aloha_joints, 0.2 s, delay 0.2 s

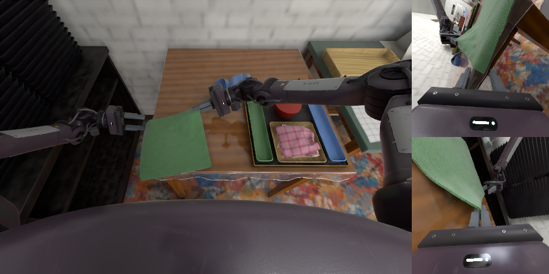R joints 88 29 -127 77 14 48 -174, 527 38 757, -16 93 -34, 29 38 88, 3. L joints 69 56 -126 61 45 71 -164, 508 265 695, 7 -97 -25, -36 21 -91, 44. Torso joints 556. Base. Head 0 60. Camera 122 1 1250, 50 0 -87, 0 -100 0
[1.212, 0.970, -2.206, 1.065, 0.777, 1.232, -2.867, 0.40, 1.530, 0.509, -2.218, 1.347, 0.251, 0.833, -3.032, 0.03, 0.556, 0.000, 0.000, 0.000, 0.000, 1.046]

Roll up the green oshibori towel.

[1.241, 0.935, -2.270, 1.101, 0.795, 1.152, -2.865, 0.40, 1.529, 0.508, -2.219, 1.346, 0.251, 0.833, -3.034, 0.04, 0.557, 0.000, 0.000, 0.000, 0.000, 1.046]
